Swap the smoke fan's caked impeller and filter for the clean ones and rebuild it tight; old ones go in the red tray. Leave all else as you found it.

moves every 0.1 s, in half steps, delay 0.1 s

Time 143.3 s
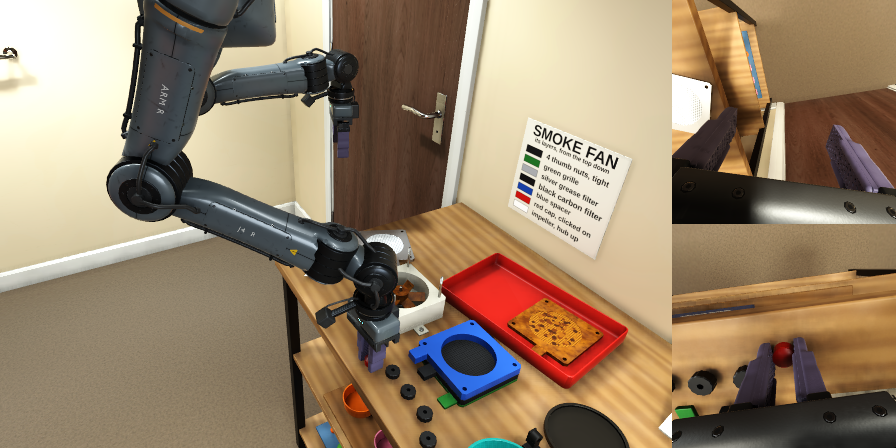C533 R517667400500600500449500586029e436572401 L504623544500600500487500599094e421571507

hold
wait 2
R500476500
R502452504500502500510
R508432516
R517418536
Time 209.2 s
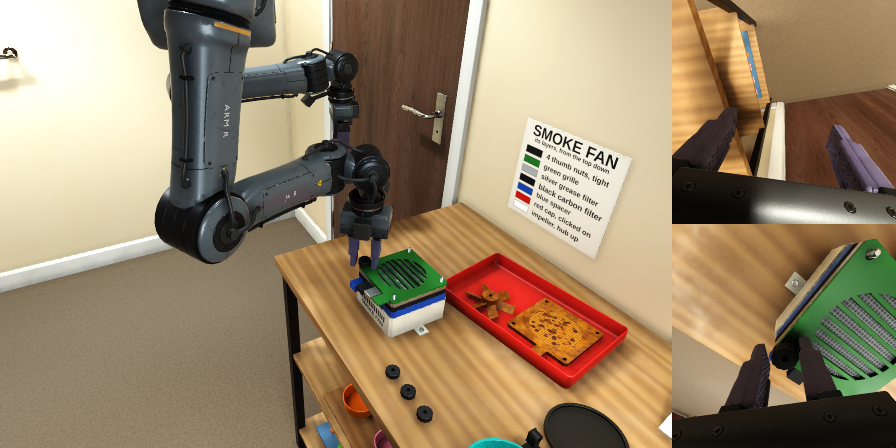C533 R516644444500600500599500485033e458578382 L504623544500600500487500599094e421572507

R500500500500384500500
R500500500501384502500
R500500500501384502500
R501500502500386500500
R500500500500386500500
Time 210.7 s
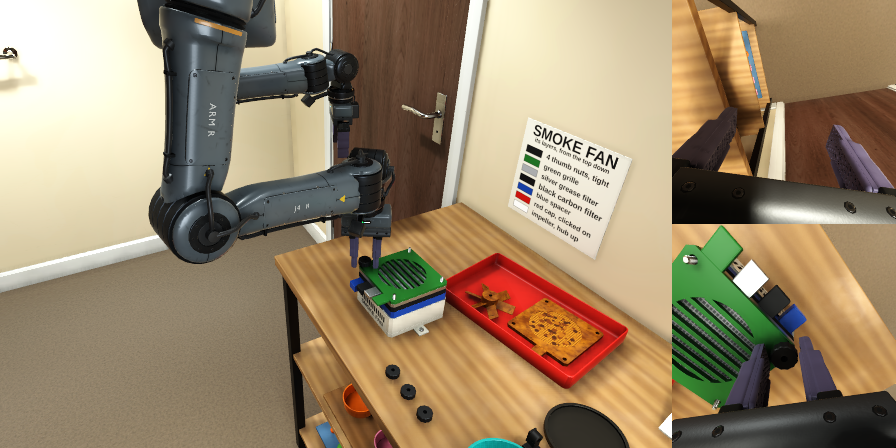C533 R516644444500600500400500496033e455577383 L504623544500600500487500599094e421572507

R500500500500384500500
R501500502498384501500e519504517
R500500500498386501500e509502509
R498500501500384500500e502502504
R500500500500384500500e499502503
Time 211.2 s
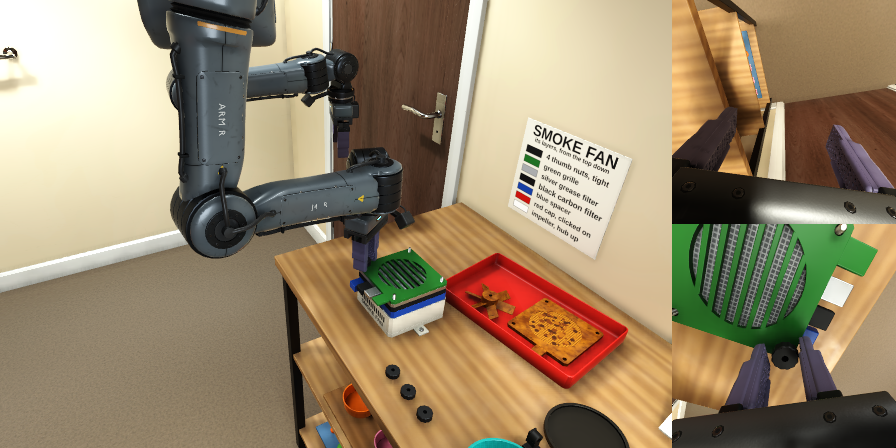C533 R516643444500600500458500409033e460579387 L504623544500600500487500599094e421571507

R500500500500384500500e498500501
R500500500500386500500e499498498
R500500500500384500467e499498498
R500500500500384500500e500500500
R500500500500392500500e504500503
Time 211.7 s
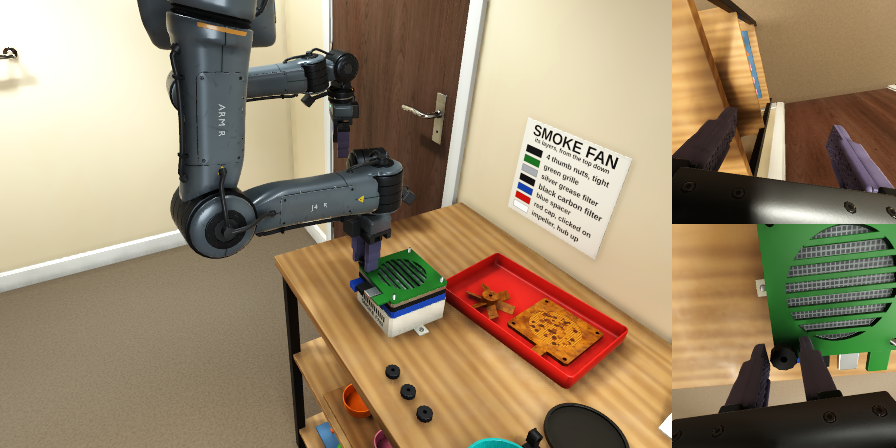C533 R516643444500600500562500422033e460579388 L504623544500600500487500599094e421572507

R500500500500432500500
hold
hold
R500500500500500500500
hold
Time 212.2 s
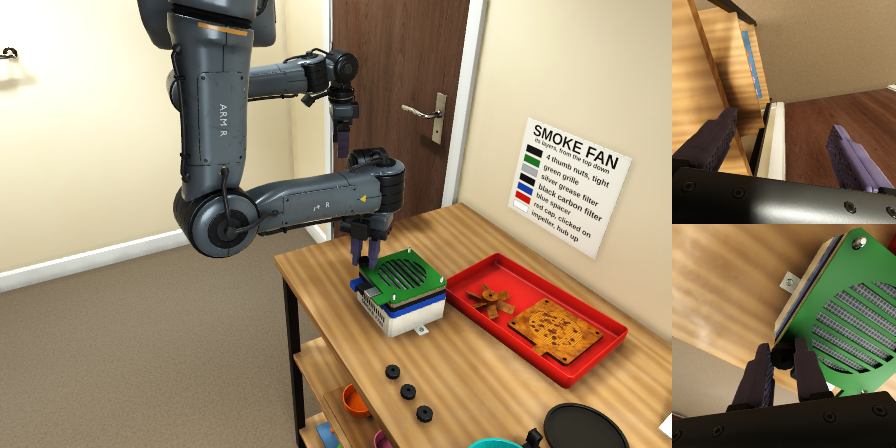C533 R516643444500600500593500464025e461579388 L504623544500600500487500599094e421572507

hold
R500500500500550500500
R500500500500598500500
R500500500500616500500
R500500500500618500500
R500500500500616500500
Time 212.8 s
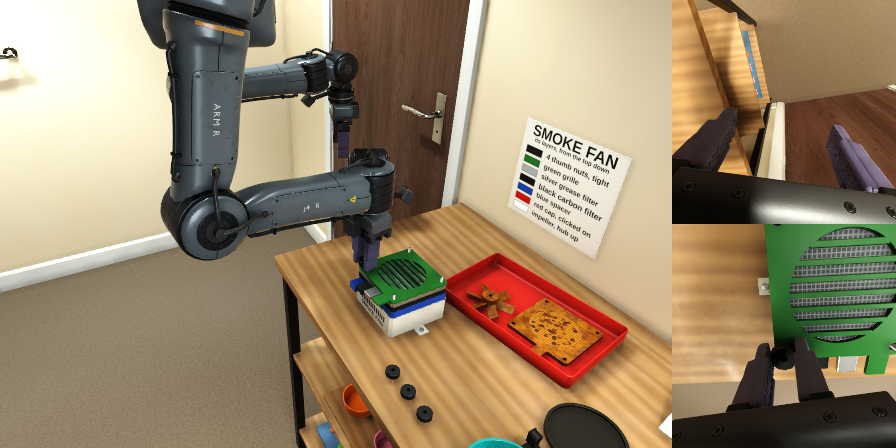C533 R516643444500600500548500412025e458578386 L504623544500600500487500599094e421572507

R500500500500616500500
R500500500500616500500
R500500500500616500500
R500500500500614500500
R501500502500614500500
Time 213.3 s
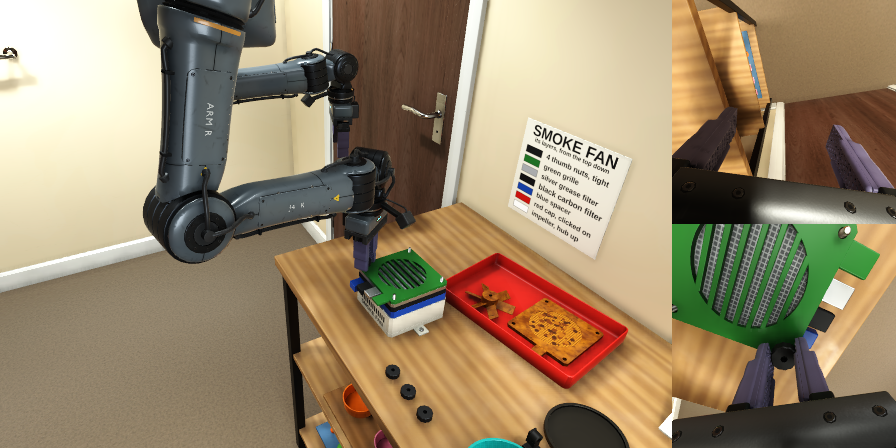C533 R516644444500600500452500412025e454577382 L504623544500600500487500599094e421572507

R501500502500616500500
R501500502500616500500
R501500502500616500500
R501500502500616500500
R501500502500616500500
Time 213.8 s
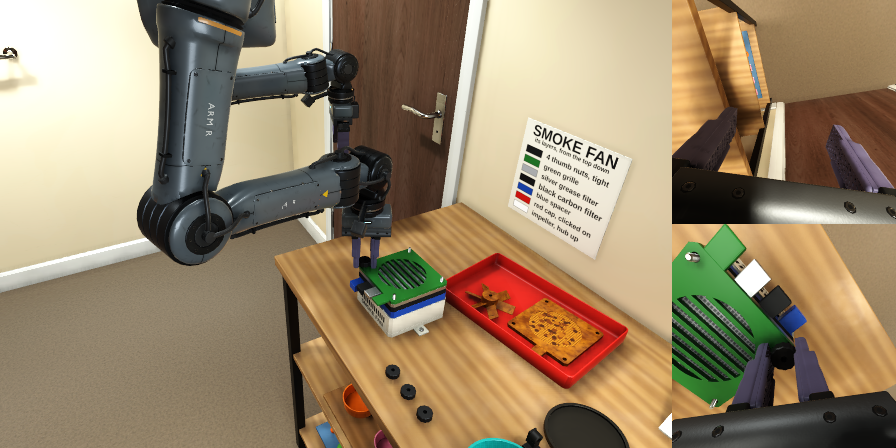C533 R516644444500600500401500515025e453576380 L504623544500600500487500599094e421572507

R501500502500616500500
R501500502500616500500
R501500502500616500500
R501500502500614500500e519506513
R501500502500614500500
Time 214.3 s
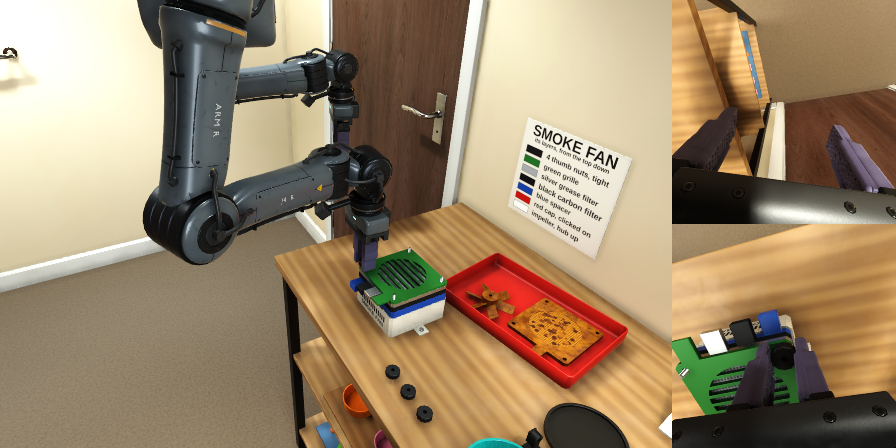C533 R516644444500600500459500591025e455577381 L504623544500600500487500599094e421572507

R500500500500614500500
R500500500500616500500
R500500500500616500500
R500500500500616500500
R500500500500616500500e510502511
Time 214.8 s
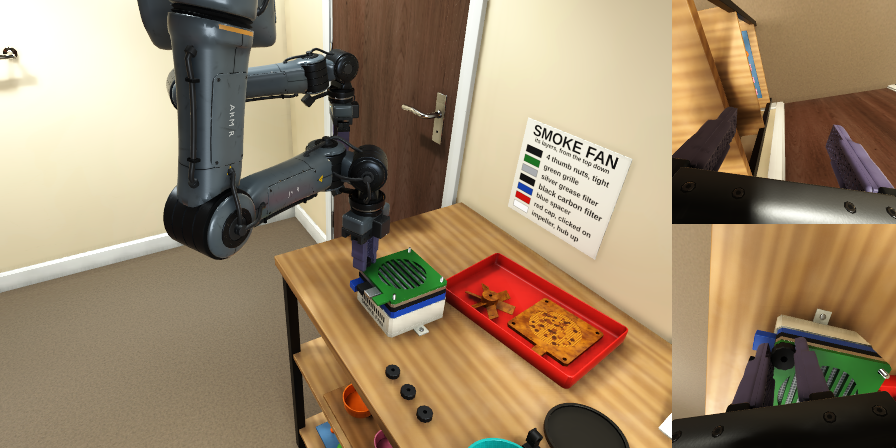C533 R516644444500600500571500570025e459579386 L504623545500600500487500599094e421572507

R500500500500616500500e502500499
R500500500500616500500e501500497
R499500498500614500500e499500498
R499500498500616500500e499498498
R499500498500616500510e499498498
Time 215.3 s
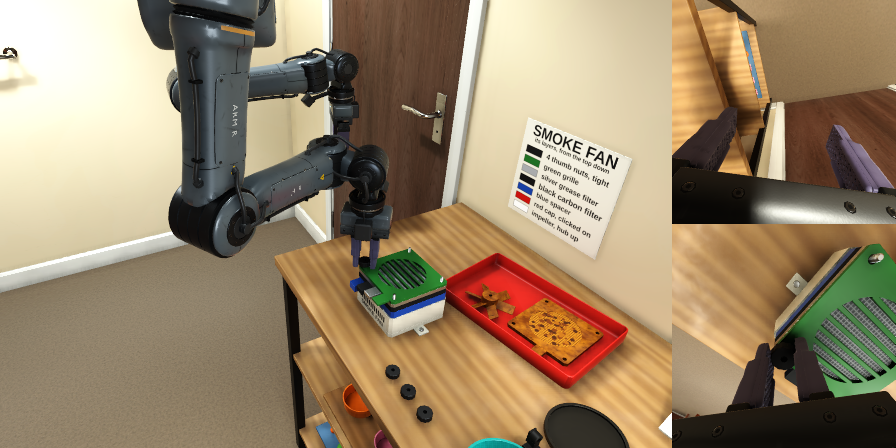C533 R516644444500600500595500468025e460579387 L504623545500600500487500599094e421572507

R499500498500616500508e500500500
R499500498500608500500e504500503
R497500499500568500500
R500500500500516500500
R501500502500454500500
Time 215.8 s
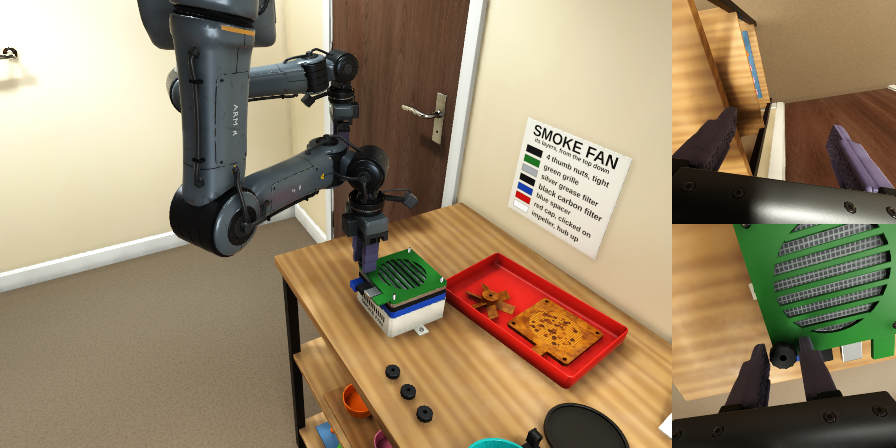C533 R516644444500600500540500408033e461579388 L504623544500600500487500599094e421572507

R502500499500406500500
R499500498500386500500
R500500500500384500500
R501498502500386500500
R500500500500384500500
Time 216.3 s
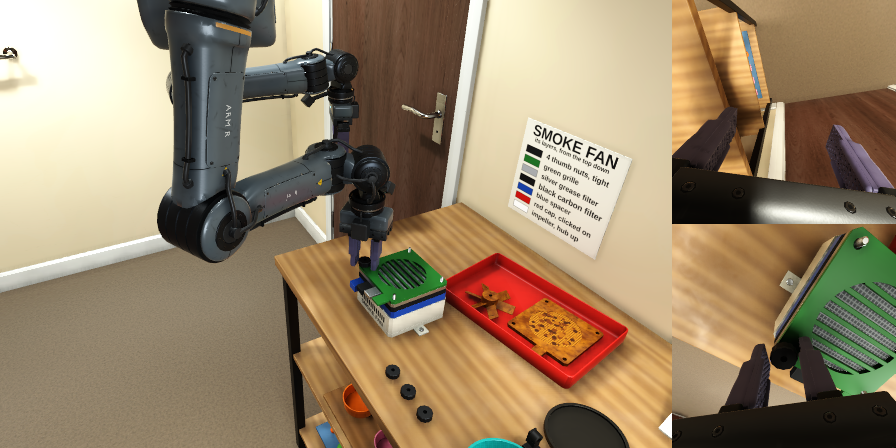C533 R516644444500600500597500475033e458578383 L504623544500600500487500599094e421572507

R500500500501384502500
R499500503501386502500
R501500502502386499500
R499500498502384499500
R499500498500384500500
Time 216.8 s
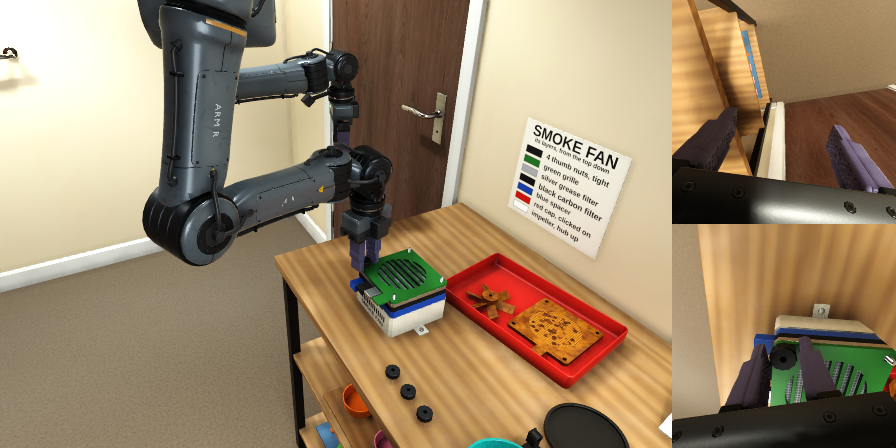C533 R516644444500600500566500575033e455577380 L504623544500600500487500599094e421572507

R500500500500386500500
R501500502500386500500
R501500502500384500500
R501500502500384500500
R500500500498384501500
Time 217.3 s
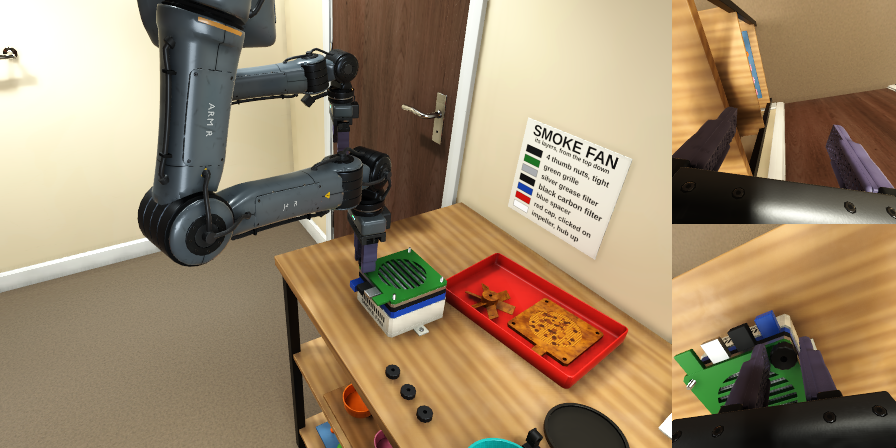C533 R516644444501600500462500593033e454576380 L504623544500600500487500599094e421572507

R500500500498386501500
R502500499501384502500
R500500500501384502500
R498500501500386500500
R500500500500386500500
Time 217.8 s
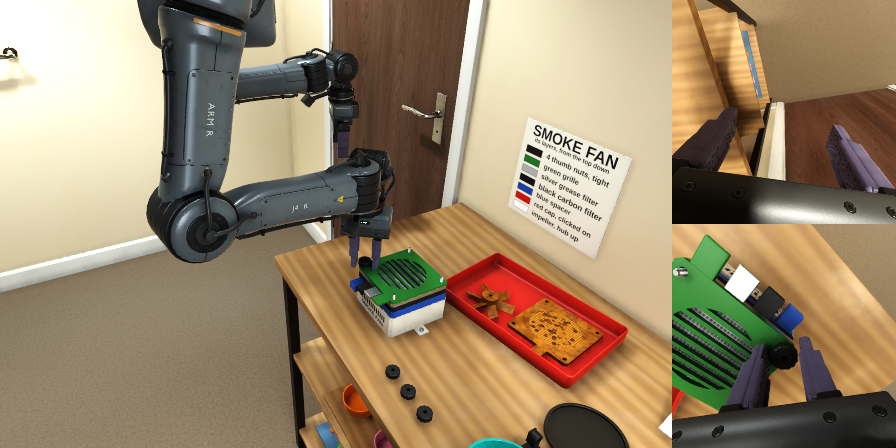C533 R516644444500600500400500508033e455577383 L504623544500600500487500599094e421572507

R500500500500384500500
R501500502500384500500
R500500500498384501500
R500500500498386501500e515504517
R500500500500386500500e506502508
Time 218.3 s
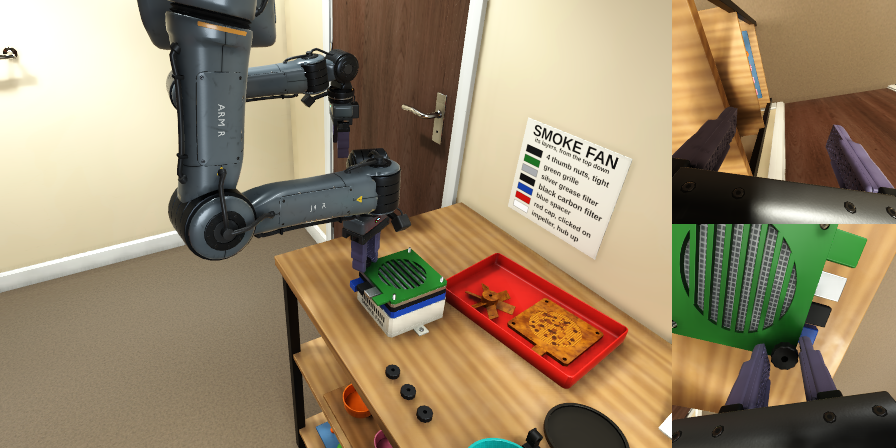C533 R516644444500600500449500414033e460579386 L504623544500600500487500599094e421572507

R499500498500384500500e499500503
R500500500500384500500e499500503
R499500503500384500500e499498503
R501500502500384500467e500498500
R500500500500384500500e500498500
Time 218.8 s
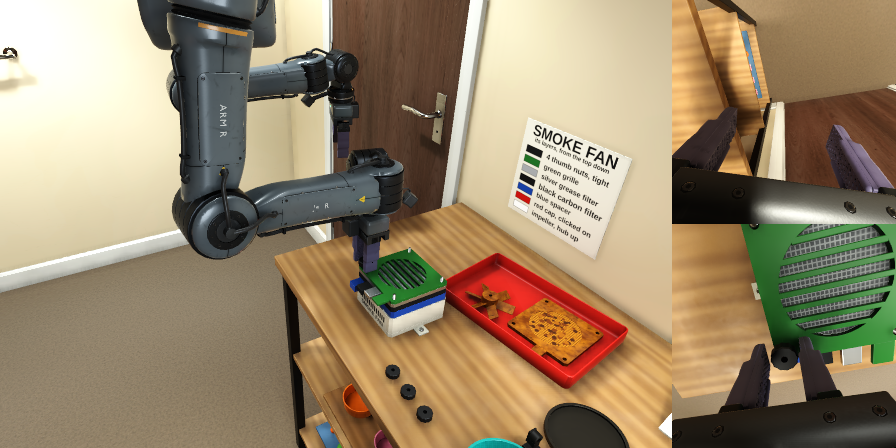C533 R516644444500600500544500410033e461579387 L504623544500600500487500599094e421572507

R500500500500392500500e503500501
R500500500500432500500
hold
hold
R500500500500500500500
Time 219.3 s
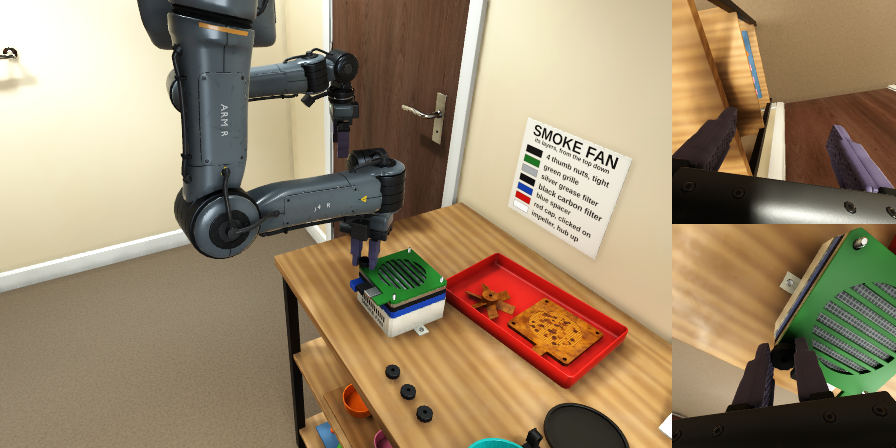C533 R516644444500600500593500464025e461579388 L504623544500600500487500599094e421572507

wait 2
R500500500500546500500
R500500500500594500500
R500500500500608500500
R500500500500610500500
R500500500500612500500
